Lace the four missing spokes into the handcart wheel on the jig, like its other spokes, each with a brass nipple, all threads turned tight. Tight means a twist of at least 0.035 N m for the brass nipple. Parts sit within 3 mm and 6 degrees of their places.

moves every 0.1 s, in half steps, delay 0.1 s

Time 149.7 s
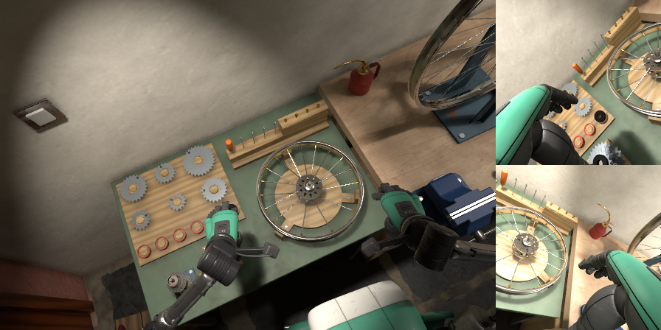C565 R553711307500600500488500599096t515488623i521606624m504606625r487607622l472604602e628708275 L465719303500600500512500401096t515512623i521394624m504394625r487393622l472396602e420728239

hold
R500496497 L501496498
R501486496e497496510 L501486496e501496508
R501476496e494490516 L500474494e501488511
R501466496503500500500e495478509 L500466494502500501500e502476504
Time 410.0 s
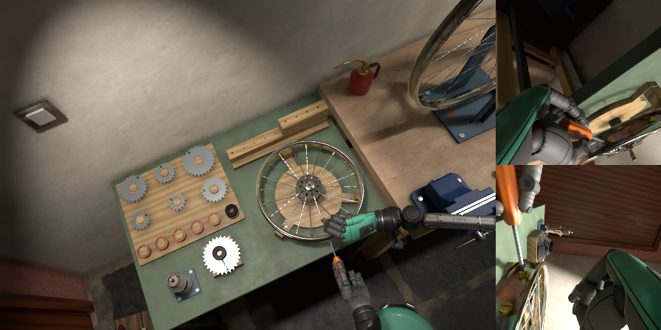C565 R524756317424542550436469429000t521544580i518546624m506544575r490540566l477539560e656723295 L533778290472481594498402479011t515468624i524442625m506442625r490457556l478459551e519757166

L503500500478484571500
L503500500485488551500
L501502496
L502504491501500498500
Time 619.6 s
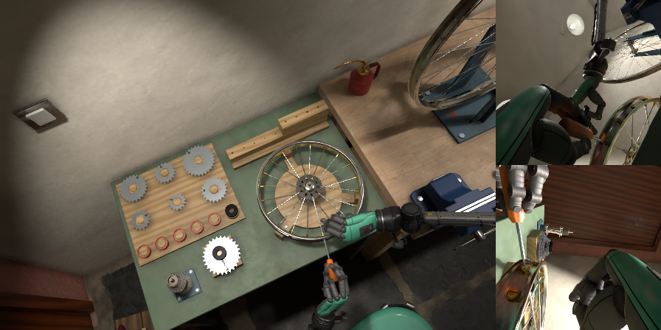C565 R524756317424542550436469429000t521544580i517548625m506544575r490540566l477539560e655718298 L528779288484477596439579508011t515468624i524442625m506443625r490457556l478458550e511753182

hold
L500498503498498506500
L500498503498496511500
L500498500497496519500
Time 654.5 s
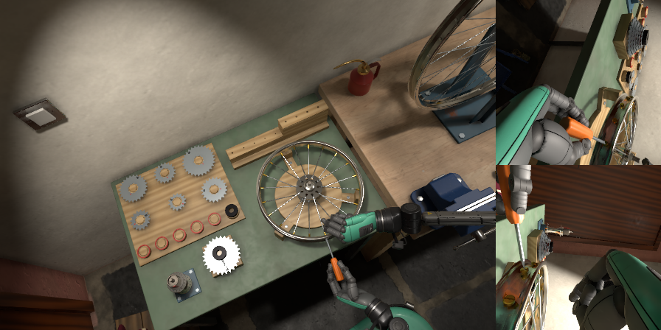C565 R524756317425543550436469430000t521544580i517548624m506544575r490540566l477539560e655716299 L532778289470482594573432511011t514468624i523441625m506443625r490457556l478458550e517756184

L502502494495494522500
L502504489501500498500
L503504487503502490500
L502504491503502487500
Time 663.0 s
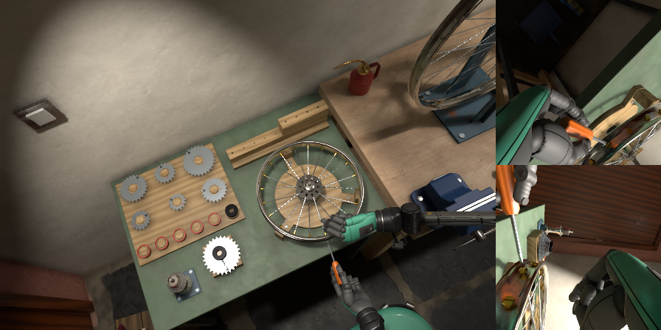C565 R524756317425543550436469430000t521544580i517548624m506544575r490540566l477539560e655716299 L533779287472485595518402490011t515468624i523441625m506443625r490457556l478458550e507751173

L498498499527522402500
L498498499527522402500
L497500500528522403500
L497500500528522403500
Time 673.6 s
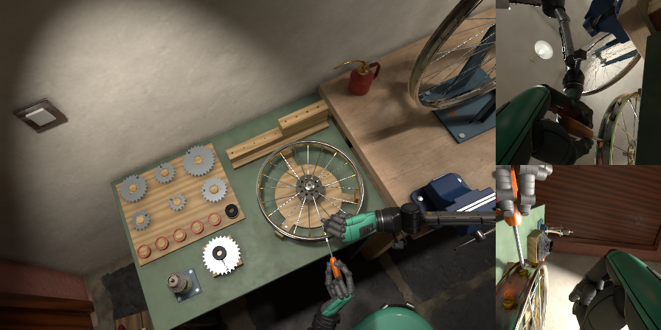C565 R524756317425543550436469430000t521544580i517548624m506544575r490540566l477539560e655716299 L531778289480478596417556496011t515468624i524441625m506443625r490457556l478458550e516756171

L503498500489490541500
L504496501482482564500
L506496500478478581500
L506498500476478590500
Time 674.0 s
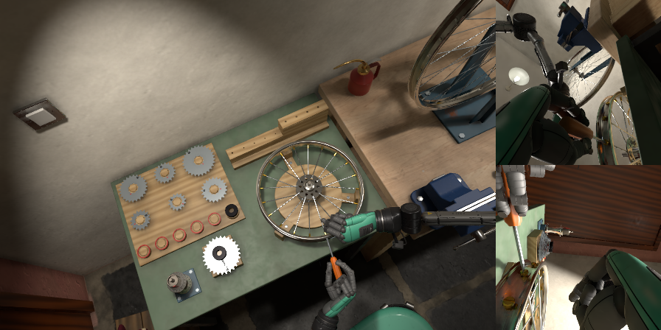C565 R524756317425543550436469430000t521544580i517548624m506544575r490540566l477539560e655716299 L531778289479480596406531486011t515468624i524441625m506443625r490457556l478458550e513754165

L503500500476480590500
L502500501476482590500
L500500500474480591500
L500500500474480591500e458476522
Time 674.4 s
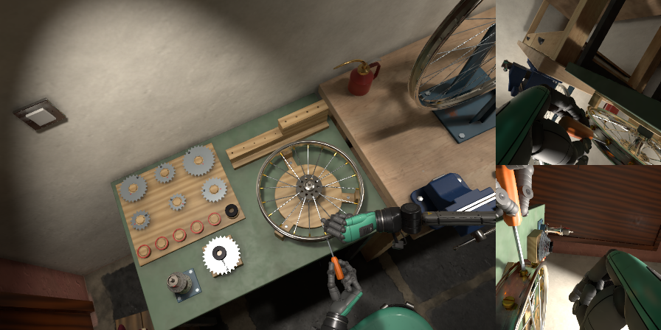C565 R524756317425543550436469430000t521544580i517548624m506544575r490540566l477539560e655716299 L532778290477482596412462472011t515468624i524441625m506443625r490457556l478458550e507749158

L500502500473480590500
L500504500473480590500
L498502499474480591500
L498502499476480590500e529526552
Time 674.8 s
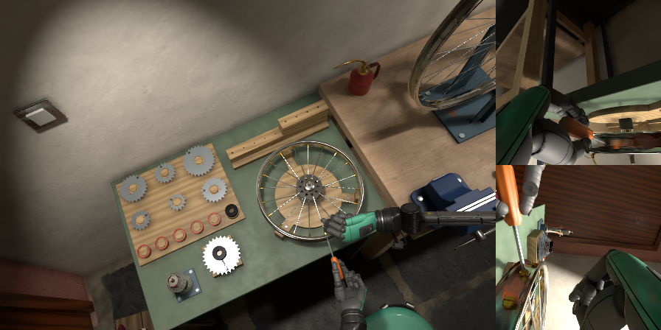C565 R524756317425543550436469430000t521544580i517548624m506544575r490540566l477539560e655716299 L532778290475483595471407476011t515468624i524441625m506443625r490457556l478458550e500746165

L500502500476480590500
L500502500474480591500
L499502502474478591500
L499504502476478590500
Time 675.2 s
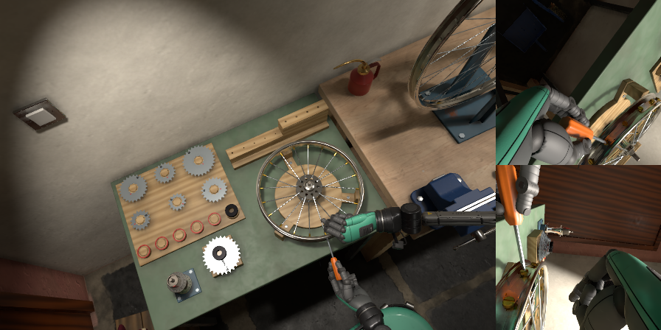C565 R524756317425543550436469430000t521544580i517548624m506544575r490540566l477539560e655716299 L532778290474482595540408494011t515468624i524441625m506443625r490457556l478458550e507751177

L500504500477480585500
L500502500481482571500
L500500500487488552500
L501502496495494522500
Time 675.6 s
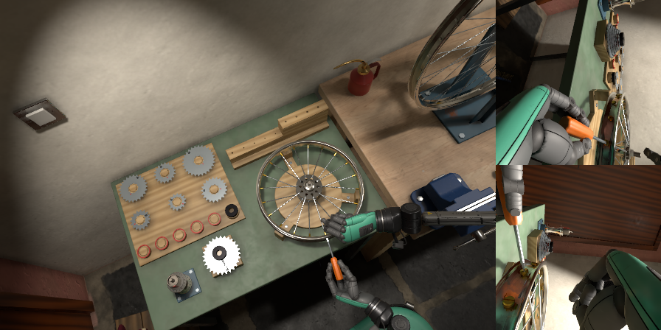C565 R524756317425543550436469430000t521544580i517548624m506544575r490540566l477539560e655716299 L532778290472481594583446514011t515468624i524441625m506443625r490457556l478458550e516754188

L502502489500498497500
L502504489502502489500
L502504491503502487500
L502502494507504480500
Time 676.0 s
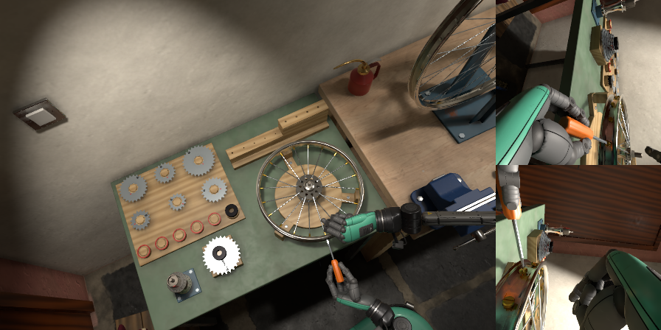C565 R524756317425543550436469430000t521544580i517548624m506544575r490540566l477539560e655716299 L532779288472481594584447514011t515468624i524441625m506443625r490457556l478458550e517755188

L501500496510508467500
L501500498515514439500
L500498500522518416500
L501498498526520406500
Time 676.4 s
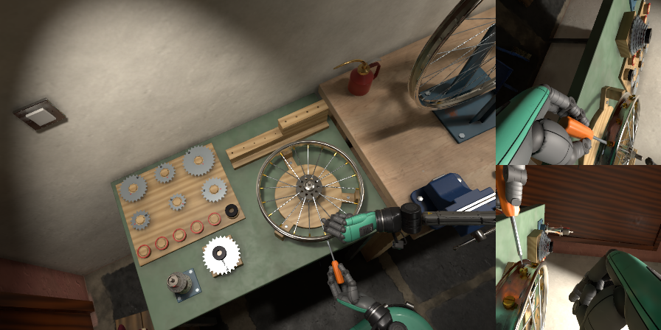C565 R524756317425543550436469430000t521544580i517548624m506544575r490540566l477539560e655716299 L533779287473482594560420503011t515468624i524441625m506443625r490457556l478458550e513754183

L500496500525520403500
L500496500527522402500
L500496500527522402500
L500498497527522402500
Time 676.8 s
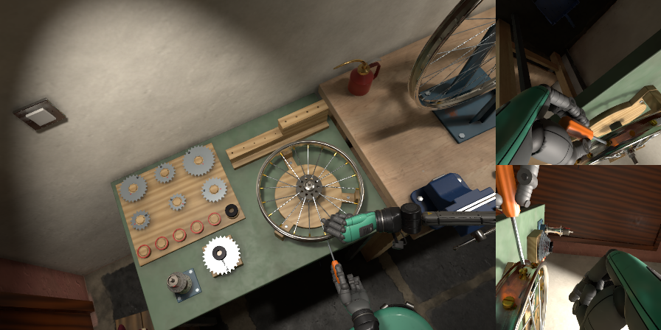C565 R524756317425543550436469430000t521544580i517548624m506544575r490540566l477539560e655716299 L533779287473483595500402482011t515468624i524441625m506443625r490457556l478458550e503749170

L498498499527522402500
L500500500527522402500
L500500500525522403500
L498502499527522404500
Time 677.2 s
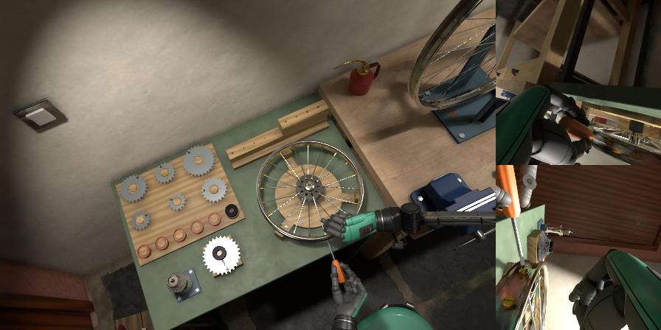C565 R524756317425543550436469430000t521544580i517548624m506544575r490540566l477539560e655716299 L533778287476483596425440471011t515468624i524441625m506443625r490457556l478458550e502746158

L496500499527520404500e557532501
L494500498528520403500
L493502499528522403500
L493504499527524404500
